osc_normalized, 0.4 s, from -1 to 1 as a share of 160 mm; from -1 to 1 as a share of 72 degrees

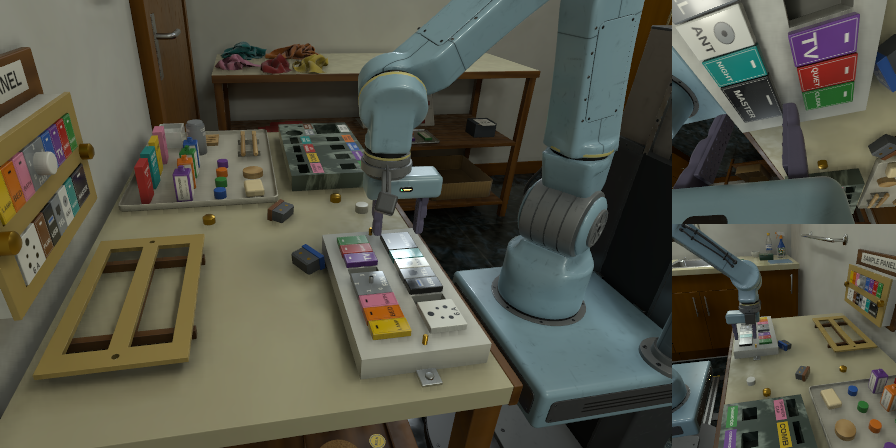R 394 39 63, 0 -2 -100, 100 -6 0, 51. Camera 576 600 388, -17 -86 -48, -98 19 2

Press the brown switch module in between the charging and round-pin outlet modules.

[0.192, -0.283, 0.030, -0.083, 0.022, -0.354, -0.41]
